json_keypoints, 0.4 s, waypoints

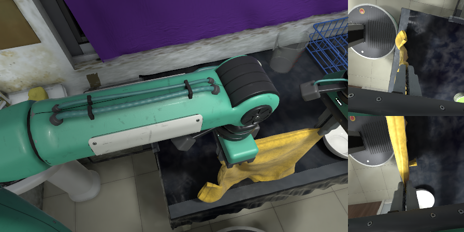R 365 -140 1077, -1 -1 -100, 100 0 -1, 3. L 369 87 1079, 0 1 -100, 100 0 0, 3. Base. Camera 205 209 1536, 52 -9 -85, -25 -97 -6
{"right": {"points": [366.5, -139.3, 1197.4, 353.6, -140.0, 1077.5, 377.1, -140.1, 1077.3]}, "left": {"points": [368.8, 86.7, 1199.1, 380.0, 87.3, 1079.0, 357.1, 87.4, 1079.1]}, "base": [0.0, 0.0, 0.000]}

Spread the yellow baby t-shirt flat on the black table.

{"right": {"points": [415.4, -133.1, 1141.8, 403.1, -134.1, 1021.9, 426.5, -134.0, 1021.7]}, "left": {"points": [418.9, 93.5, 1143.0, 428.4, 93.7, 1022.9, 408.4, 93.7, 1023.0]}, "base": [0.2, 0.0, 0.000]}
